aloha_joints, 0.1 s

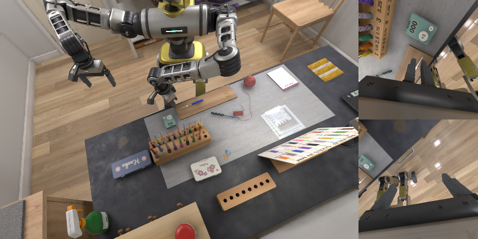R joints -7 112 19 123 -66 87 -143, 323 -336 254, 0 0 -100, 0 -100 0, 110. L joints 97 1 -106 100 96 -86 45, 336 -21 99, 1 22 -98, -79 -60 -15, 13. Torso joints 349. Base. Camera 822 113 835, -47 -12 -87, -6 99 -10
[1.701, 0.021, -1.853, 1.745, 1.667, -1.495, 0.782, 0.12, -0.118, 1.954, 0.331, 2.144, -1.144, 1.527, -2.490, 1.00, 0.349, 0.000, 0.000, 0.000]

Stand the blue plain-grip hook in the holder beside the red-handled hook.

[1.621, -0.025, -1.892, 1.641, 1.763, -1.593, 0.574, 0.12, -0.118, 1.953, 0.331, 2.145, -1.144, 1.527, -2.490, 1.00, 0.349, 0.000, 0.000, 0.000]
